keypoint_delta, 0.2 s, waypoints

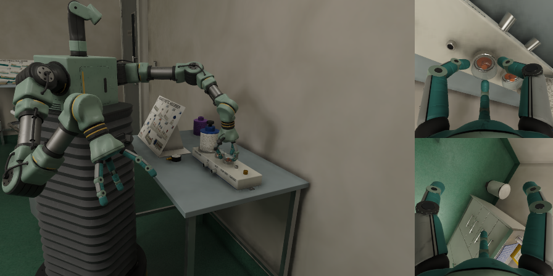R -207 358 694, 49 85 -19, 44 -44 -78, 142, tips 0 -82 147, 71 41 147, -71 41 147. L 122 462 1243, 10 98 17, -99 10 0, 56, tips 0 37 147, 28 -22 146, -32 -15 147. Base. Camera 547, 1 29 96, 100 -5 0

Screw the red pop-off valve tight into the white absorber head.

R500500500t500500500i500500500m500500500 L501470506509501496492501503t500496499i499506500m507501499 B500500500
